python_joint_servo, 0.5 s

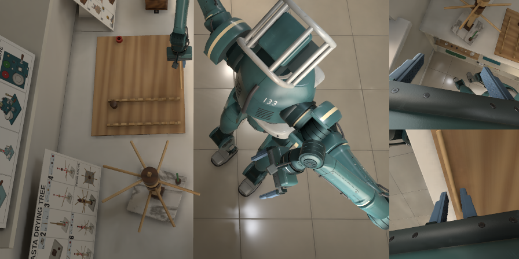R joints 45 114 -112 132 -131 33 -15, 101 -437 52, 0 1 -100, 79 -61 0, 24. L joints 133 75 -82 135 -64 89 -144, 313 218 474, 46 -27 -85, -52 -85 -1, 110. Torso joints 490. Base. Camera 652 295 1614, -24 -26 -94, -76 65 1
right.servo_j([0.787, 1.986, -1.953, 2.304, -2.284, 0.583, -0.269])
right.gripper.move(0.024)
left.servo_j([2.320, 1.313, -1.424, 2.362, -1.114, 1.553, -2.521])
left.gripper.move(0.110)
torso.move(0.490)
base.move(0.000, 0.000, 0.000)

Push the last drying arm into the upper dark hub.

right.servo_j([0.822, 1.890, -2.043, 2.230, -2.391, 0.552, -0.160])
